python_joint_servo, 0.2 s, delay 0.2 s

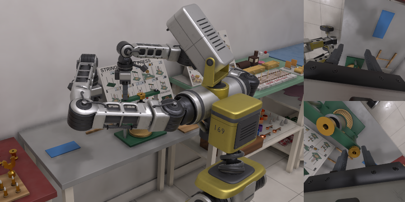R joints 106 -13 -86 59 -77 98 -160, 426 129 236, 0 0 -100, -79 61 0, 39. L joints 112 70 -92 109 103 -105 -53, 384 332 231, 0 0 -100, 100 -6 0, 59. Torso joints 324. Base. Camera -699 970 854, 68 -60 -42, -65 -76 3
right.servo_j([1.851, -0.222, -1.500, 1.026, -1.342, 1.717, -2.784])
right.gripper.move(0.039)
left.servo_j([1.951, 1.229, -1.608, 1.905, 1.800, -1.832, -0.926])
left.gripper.move(0.059)
torso.move(0.324)
base.move(0.000, 0.000, 0.000)

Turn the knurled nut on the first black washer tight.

right.servo_j([1.878, -0.221, -1.548, 1.026, -1.291, 1.687, -2.189])
right.gripper.move(0.000)
left.servo_j([1.950, 1.230, -1.609, 1.906, 1.799, -1.829, -0.926])
torso.move(0.325)
